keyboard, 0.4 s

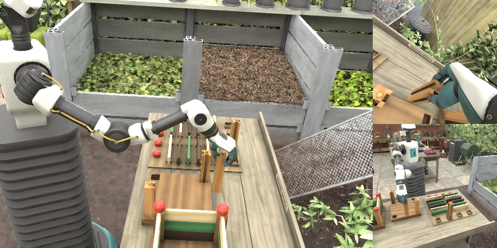R 183 812 1050, 0 100 0, 100 0 -7, 22, tips 15 27 124, 21 64 126, 4 63 126, -13 56 121, -28 58 109. Base. Camera 1045, 3 53 85, 100 -5 0

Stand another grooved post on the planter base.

> a2 r1 x15 B -34 -17 -2.5
